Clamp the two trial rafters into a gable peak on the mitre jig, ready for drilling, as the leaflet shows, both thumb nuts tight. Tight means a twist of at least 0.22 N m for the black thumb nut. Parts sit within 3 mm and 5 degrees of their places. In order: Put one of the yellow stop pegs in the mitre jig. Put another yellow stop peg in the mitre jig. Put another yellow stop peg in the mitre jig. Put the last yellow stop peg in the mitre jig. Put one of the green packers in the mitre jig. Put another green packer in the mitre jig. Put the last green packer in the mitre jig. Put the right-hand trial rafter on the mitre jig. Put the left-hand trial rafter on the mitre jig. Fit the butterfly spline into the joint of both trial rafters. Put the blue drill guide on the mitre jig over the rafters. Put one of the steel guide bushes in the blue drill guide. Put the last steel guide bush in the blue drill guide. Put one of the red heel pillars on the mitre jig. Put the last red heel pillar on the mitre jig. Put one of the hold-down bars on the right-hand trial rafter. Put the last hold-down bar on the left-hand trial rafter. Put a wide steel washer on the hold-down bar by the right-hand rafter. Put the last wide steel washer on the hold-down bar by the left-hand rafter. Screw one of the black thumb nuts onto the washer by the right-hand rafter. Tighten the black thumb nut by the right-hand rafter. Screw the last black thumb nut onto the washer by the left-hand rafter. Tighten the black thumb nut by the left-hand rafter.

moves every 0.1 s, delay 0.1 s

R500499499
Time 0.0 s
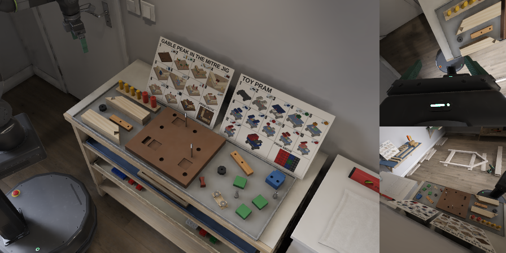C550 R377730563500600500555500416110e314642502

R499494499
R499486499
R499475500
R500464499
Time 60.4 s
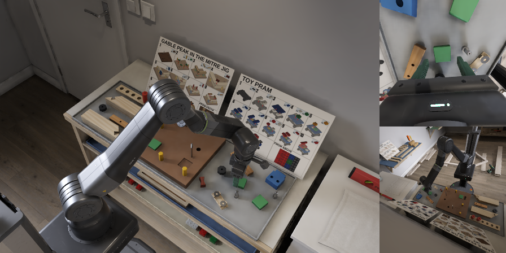C550 R545801433500600500457500410072e481678420

R499513500
R499507499
hold
hold
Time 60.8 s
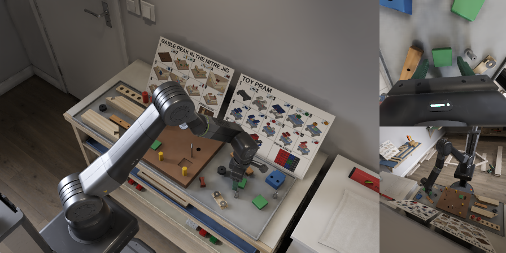C550 R545806433500600500457500410072e483680421

R498499500500500500460
R498499500500500500460
R499499500500500500460
hold
R499499500500500500460
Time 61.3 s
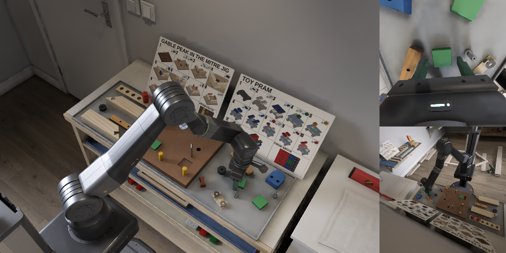C550 R545806433500600500457500410049e483680421

R499499500500500500460
R499499500500500500490
R499499500500500500490
R499499500500500500490
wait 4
R498489500
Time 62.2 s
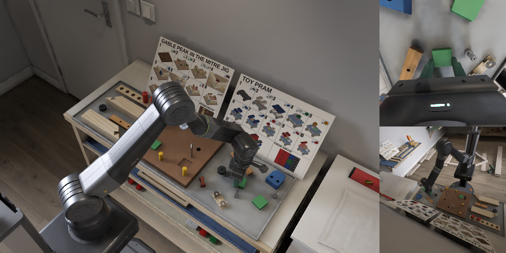C550 R545806433499600500457499410045e483680421

R496477500500499500500
R489465503500493499500
R481458505500487500500
R473459508500482500500
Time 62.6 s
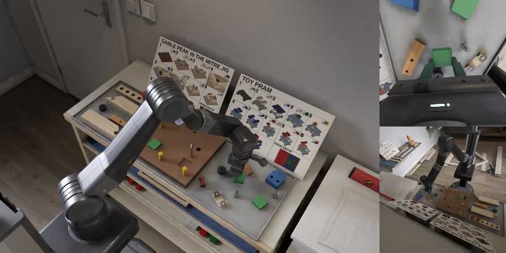C550 R541793434500600500466500406045e475671419

R467465509500478501500
R465472510500476500500
R465477510500476500500
R465481510500476501500
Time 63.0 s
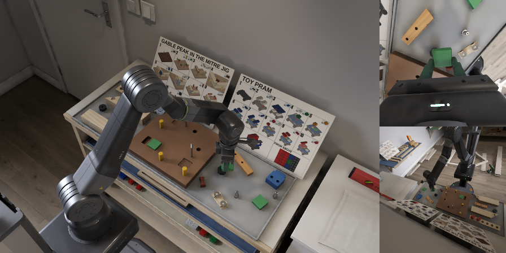C550 R527780438500600500501500400045e461660417

R465484510500476501500
R465487509500477500500
R465488509500477500500
R465490510500476500500
